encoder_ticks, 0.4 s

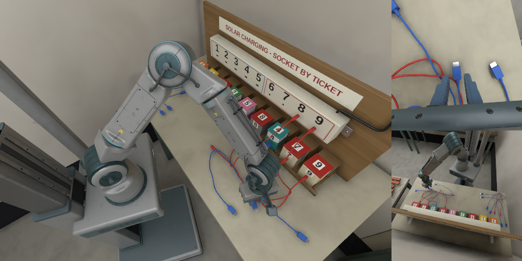R joints -15 44 -48 112 43 41 33, 499 -186 50, 0 -8 -100, -100 0 0, 25. Torso joints 494. Base. Camera 314 -368 784, 7 60 -80, 96 -25 -10
1873,2547,1504,3326,2536,2516,2426,25,494,0,0,2048

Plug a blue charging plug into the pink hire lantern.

1890,2582,1534,3334,2585,2475,2386,25,494,0,0,2048
